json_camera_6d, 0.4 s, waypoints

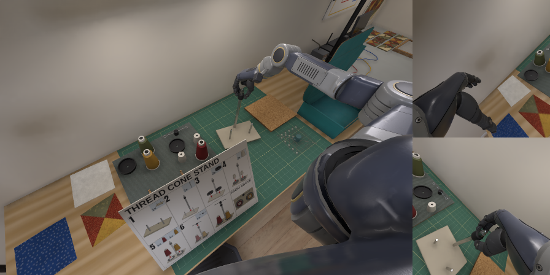R 154 -184 753, 0 58 81, -74 -54 39, 17, tips 14 31 124, 24 66 125, 6 61 125, -10 40 64, -21 39 58. L -509 86 391, 0 58 81, 39 75 -54, 96, tips 15 12 123, 21 -106 124, 4 -106 125, -13 -107 122, -28 -104 102. Base. Head -23 54. Camera 739, 0 -58 -81
{"right": {"position": [0.154, -0.184, 0.753], "rotation": [-0.670, 0.605, -0.431, -0.743, -0.544, 0.391], "gripper": 0.017, "thumb": [0.014, 0.031, 0.124], "index": [0.024, 0.066, 0.125], "middle": [0.006, 0.061, 0.125], "ring": [-0.010, 0.040, 0.064], "little": [-0.021, 0.039, 0.058]}, "left": {"position": [-0.509, 0.086, 0.391], "rotation": [0.922, -0.316, 0.225, 0.388, 0.748, -0.538], "gripper": 0.096, "thumb": [0.015, 0.012, 0.123], "index": [0.021, -0.106, 0.124], "middle": [0.004, -0.106, 0.125], "ring": [-0.013, -0.107, 0.122], "little": [-0.028, -0.104, 0.102]}, "base": [0.000, 0.000, 0.000], "head": [-0.399, 0.948]}

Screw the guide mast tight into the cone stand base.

{"right": {"position": [0.154, -0.183, 0.751], "rotation": [-0.928, 0.307, -0.210, -0.372, -0.754, 0.541], "gripper": 0.001, "thumb": [0.016, 0.041, 0.121], "index": [0.023, 0.060, 0.124], "middle": [0.006, 0.056, 0.123], "ring": [-0.010, 0.040, 0.060], "little": [-0.020, 0.039, 0.055]}, "left": {"position": [-0.509, 0.087, 0.390], "rotation": [0.922, -0.316, 0.225, 0.388, 0.749, -0.537], "gripper": 0.096, "thumb": [0.015, 0.012, 0.123], "index": [0.021, -0.106, 0.124], "middle": [0.004, -0.106, 0.125], "ring": [-0.013, -0.107, 0.122], "little": [-0.028, -0.104, 0.102]}, "base": [0.000, 0.000, 0.000], "head": [-0.396, 0.947]}
